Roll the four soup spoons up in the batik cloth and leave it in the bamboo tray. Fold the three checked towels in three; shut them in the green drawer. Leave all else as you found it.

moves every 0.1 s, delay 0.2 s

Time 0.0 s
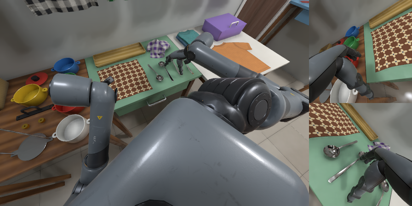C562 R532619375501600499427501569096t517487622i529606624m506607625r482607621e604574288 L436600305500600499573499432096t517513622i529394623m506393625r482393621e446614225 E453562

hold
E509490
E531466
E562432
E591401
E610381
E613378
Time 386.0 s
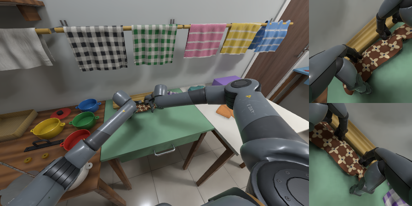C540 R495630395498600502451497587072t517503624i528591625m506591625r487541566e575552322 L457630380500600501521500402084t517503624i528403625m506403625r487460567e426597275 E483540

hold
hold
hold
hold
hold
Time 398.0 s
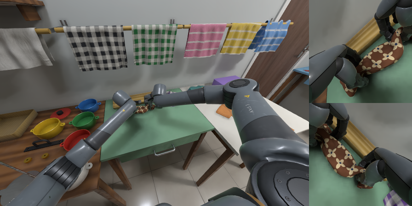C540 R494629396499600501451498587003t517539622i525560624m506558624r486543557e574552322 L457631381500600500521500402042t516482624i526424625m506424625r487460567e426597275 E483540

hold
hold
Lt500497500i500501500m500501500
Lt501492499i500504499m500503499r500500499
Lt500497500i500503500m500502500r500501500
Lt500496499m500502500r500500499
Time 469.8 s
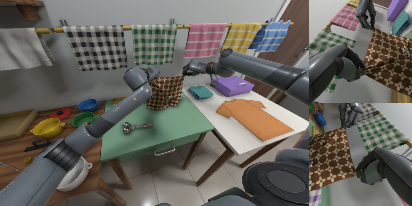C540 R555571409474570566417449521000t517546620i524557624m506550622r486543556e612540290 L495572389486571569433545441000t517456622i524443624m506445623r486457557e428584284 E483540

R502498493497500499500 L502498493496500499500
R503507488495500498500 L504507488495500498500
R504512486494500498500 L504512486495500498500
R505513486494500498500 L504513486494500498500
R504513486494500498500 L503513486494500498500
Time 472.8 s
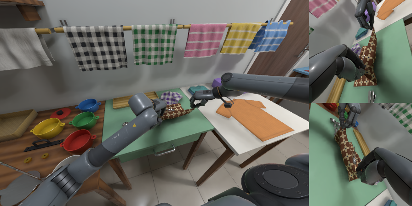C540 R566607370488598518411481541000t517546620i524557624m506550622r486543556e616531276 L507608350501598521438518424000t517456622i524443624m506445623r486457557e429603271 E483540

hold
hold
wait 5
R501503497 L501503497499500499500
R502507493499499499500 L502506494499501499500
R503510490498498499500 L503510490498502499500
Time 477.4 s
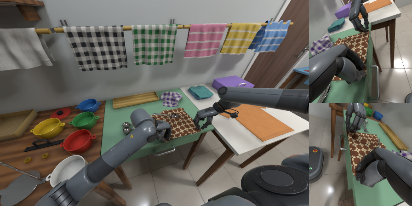C540 R574627346498598479405505531011t517535622i525563624m506562623r487540563e616536279 L515628326513598483430498429012t517466622i525437624m506437624r487459563e428611262 E483540

Lt500501500
hold
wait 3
R501492499501500500500t500499500m500501500 L499492498501499501500t500501500
R502483498503501501500t500498500i500501500m500502500 L499483497503497501500t500502500i500498500m500498500
R502475498506503501500t500497500i500503500m500503500 L499474497505494503500t500502500
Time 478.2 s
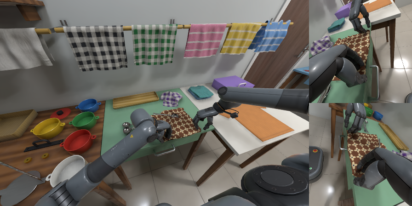C540 R573627346498598479405505531025t517526624i525568625m506567625r487540567e616536279 L515628326513598483430498429026t516474623i525432624m506432625r487460567e428611262 E483540

R501470500507505501500t500498500i500502500m500502500 L498470500505491504500m500498500e498489512
R498473507507505501500t500495500i500505500m500505500 L497472511505489505500e500485518
R494481515506505500500t500498500i500502500m500502500 L494479523504489505500e500481521
R492487521505506500500t500495500i500505500m500505500 L494485531503489504500e499477523
R491490523505505501500t500498500i500501500m500501500 L492489535502490504500e496472523
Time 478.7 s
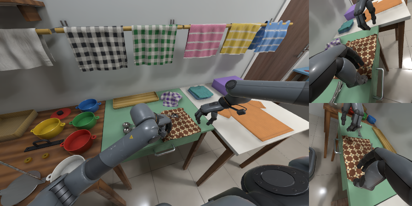C540 R574615348496599490407500537032t517523624i526571625m506571625r487540567e616527272 L513615328509599493440500420030t516476623i526430624m506430625r487460567e428607267 E483540

R490492523505505501500t500494500i500505500m500505500 L492491535503491504500e499476520
R490494524505505500500t500498500i500501500m500501500 L492493535503491503500e504481516
R489496525504505500500t500494500i501506500m500506500 L493496535502490503500e503478516
R487498526503506500500t500499500i500502500m500501500 L494497536502489502500e504476516
R484501526502508500500t500495500i501505500m500505500 L495500537502488501500e505474516
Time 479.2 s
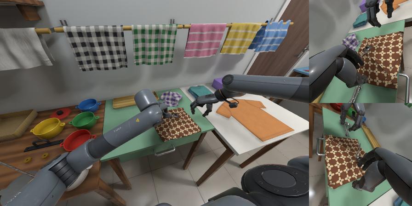C540 R569609360495600500411496545043t517517624i526576625m506577625r487540567e616529274 L509609346502600498455499410030t516476623i526430624m506430625r487460567e428594278 E483540

R482502526501509500500t500499500i500501500m500501500 L497502537501488500500e510478514
R481503524501509500500t500495500i500505500m500505500 L498503534501488500500e515484511
R482504521501507500500t500498500i500502500m500502500 L500504529501490500500
R486504515501505500500t500496500i500503500m500504500 L500504521501493500500
R490503510501504500500i500502500 L500504514501495500500
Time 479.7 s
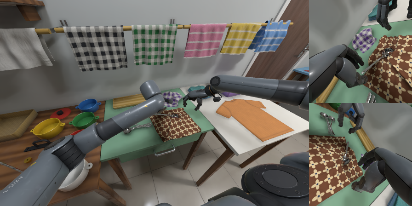C540 R561610374495600503418495558053t517512624i527581625m506581625r487540567e615537283 L507609366500600500476500403030t516476623i526430624m506430625r487460567e433582286 E483540

R495501505 L500502507
hold
R500500499500500500500
hold
hold
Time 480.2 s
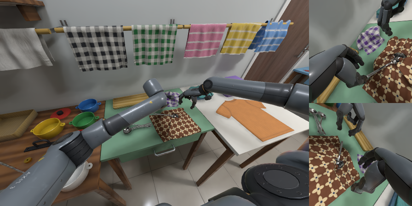C540 R556611380495600504422494562060t516509624i527585625m506585625r487540567e614541287 L507611373500600500484500401030t516476623i526430624m506430625r487460567e438580288 E483540

hold
R500500497500499500500m500499500 L502501500
R500500493500497500500t501505500i500498500m500497500r500500499 L505501500m500501500
R501501489500495500500t500501500r500501500 L508501499
R502502486500494499500t500506500i499493500m500495500 L510502499500501500500t500499500i500499500
R501503485500494499500t500503500i500495500m500495500r500500501 L510503499t501495499i500501500m500502499r500500499
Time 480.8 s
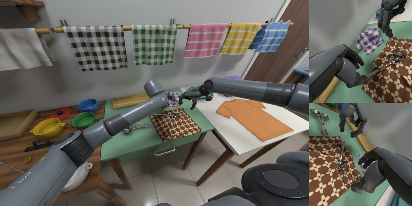C540 R556612377495600503420494560056t517511624i527584625m506583625r487540566e614540286 L508611373500600500484500401030t516476623i526430624m506430625r487460567e439580288 E483540

R501504485500493500500t500506500i499494500m500493500 L510504499500501500500t500499500m500501500r500499500
R501505486499493500500t500509500i500495500m500494500 L510505500500501500500t500498500m500501500
R500506486499493500500t500511500i499493500m500493500 L510506500500501500500t500501500i500501500
R500507487500492500500t500511500i499489500m500489500 L510507500500501500500t500498500m500501500
R500507487500492500500t500503499i500497500m500496499r500500499 L509508500500501500500t501494499i500503500m500503499r500500498
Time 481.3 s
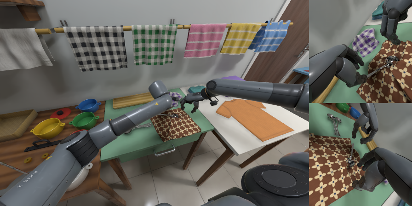C540 R557614370496600503413495549039t517519624i526575625m506575625r487540567e615538283 L514614373500600500482500402026t517474623i526431624m506432624r487459567e443580288 E483540

R500508488500492500500t501509498i500494499m500494498r500500497 L509509500t501500500i500500501m500501500r500501500
R500509488499491499500t500504500i500495500m500495500r500500499 L508510501501501500500t500497500i500502500m500502500r500500499
R500511489499491499500t500502500m500496500r500500501 L508510501500502500500t499503501i500501500m500499501r500500501
R499512491500493500500t499502500i500496500m500496500 L507512502e504496501
R499512493500494500500t500503500i499494500m500495500 L507513502e502493502
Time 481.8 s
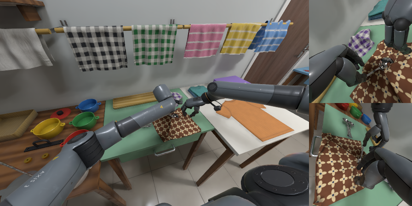C540 R557618363496600502406496535018t517530623i525565625m506564624r487540565e615538282 L519618373500600500480500402021t517471623i525433625m506434624r487460566e447580288 E483540

R499513494500495500500 L505513502t500501500i500499500e502494502
R499514495500496500500t500503500i499494500m500496500 L504513501e502496501
R499514496500496500500t500504500i499494499m500495500 L503513501e500496500
R499512498500497500500i499494499 L501513500e500499500
R499511499t500504500i500496500m500495500 L500512500e500503498
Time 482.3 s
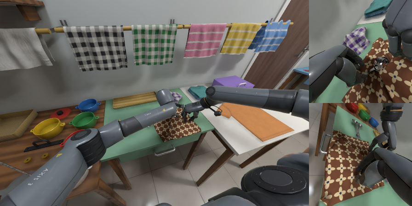C540 R556626359496600501403496525007t517534623i524557625m506558624r487540567e615541284 L522625374500600500479500402024t517473624i525433625m506433625r487459567e449578289 E483540

R500508500t500504500m500496500 L500509500e500502499
R500505500t500504500i500496500m500495500 L500506500e499498500
Rt500504500i500495499m500495500 L499503500e498497501
Rt500504500
Rt500505500
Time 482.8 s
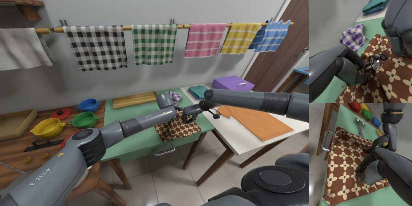C540 R556630359496600501403496523000t517539624i524552625m506550625r487540567e615543285 L522631374500600500479500402024t517473624i525433625m506433625r487459567e450577289 E483540

Rt500507500
Rt500507499i500498499m500498499
Rt501512496i499493498m500494497r500500498
Rt502519492i499489496m500491495r500500497
Rt503521491i499487495m500489494r500500497
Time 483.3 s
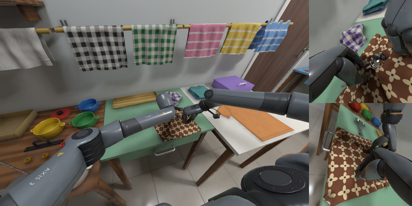C540 R556630359497600501403496523000t516541625i524552625m506549625r487540567e615543285 L522630374500600500479500402024t517473624i525433625m506433625r487459567e449577289 E483540

R500501500r500500497
Rr500500497
Rm500491495r500500497 Lt500496500i500504500m500504500
Rr500500497 L500499500t500495500i500505500m500505500
Rr500500497 Lt500495500i500505500m500506500
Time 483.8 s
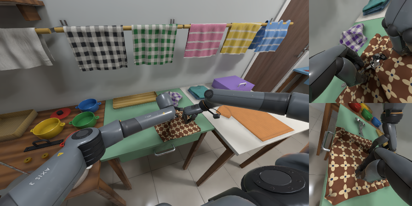C540 R556630359497600501403496523000t516543624i524551625m506547625r487540562e615543285 L522630374500600500479500402024t517473624i525433625m506433625r487459567e449577289 E483540

Lt500495500i499505500m500506500
Rr500501498 Lt500496500i499505500m500506500
Lt500496500i499506500m500506500
Rr500501499 Lt500495500i499506500m500506500
Rr500501499 Lt500499500i499506500m500501500
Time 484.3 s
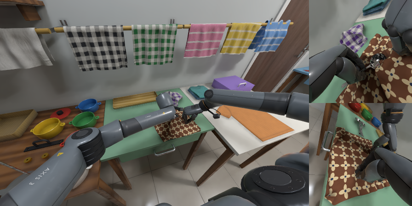C540 R556630359497600501403496523000t516543624i524551625m506547625r487541558e615543285 L522630374500600500479500402007t517466624i525441625m506443625r487459567e449577289 E483540

Rr500501499 Li499506500m500500499
Rr500501499 Li499507499
Lt501492498i500504498m500505498r500500499
Lt502483495i499507497m500509497r500500497
R500502500 Lt503475491i499509495m500512495
